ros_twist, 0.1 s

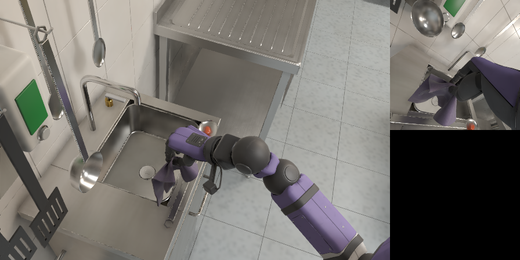R 481 -73 1076, 34 -3 -94, 94 -8 34, 0, tips 15 38 122, 21 53 121, 3 52 124, -12 48 120, -28 50 106. Base. Camera 249 362 1819, 24 -57 -78, -88 -48 8

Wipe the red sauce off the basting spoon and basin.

twist: {linear: {x: -0.110, y: -0.202, z: 0.025}, angular: {x: -0.02, y: -0.11, z: -0.22}}
gripper: {position: 0.000}
thumb: {thumb_x: 0.000, thumb_y: 0.000, thumb_z: 0.000}
index: {index_x: 0.000, index_y: 0.000, index_z: 0.000}
middle: {middle_x: 0.000, middle_y: 0.000, middle_z: 0.000}
ring: {ring_x: 0.000, ring_y: 0.000, ring_z: 0.000}
little: {little_x: 0.000, little_y: 0.000, little_z: 0.000}
cmd_vel: {linear: {x: 0.000, y: 0.000}, angular: {z: 0.00}}
